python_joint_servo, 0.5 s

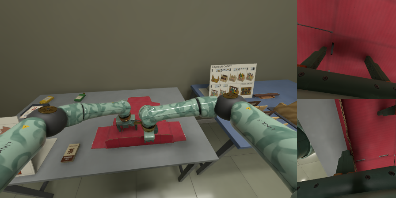R joints 85 16 -105 95 102 -86 18, 427 -33 69, 0 1 -100, 100 -1 0, 0. L joints 84 12 -112 62 110 -73 73, 541 94 15, 1 0 -100, -1 -100 0, 100. Torso joints 337. Base. Camera 148 -8 603, 76 -7 -65, -9 -100 0
right.servo_j([1.483, 0.286, -1.828, 1.655, 1.778, -1.509, 0.310])
right.gripper.move(0.000)
left.servo_j([1.463, 0.205, -1.956, 1.079, 1.920, -1.277, 1.267])
left.gripper.move(0.100)
torso.move(0.337)
base.move(0.000, 0.000, 0.000)

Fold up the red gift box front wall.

right.servo_j([1.451, 0.261, -1.812, 1.532, 1.772, -1.492, 0.215])
left.servo_j([1.440, 0.193, -1.960, 1.050, 1.914, -1.269, 1.246])
torso.move(0.336)
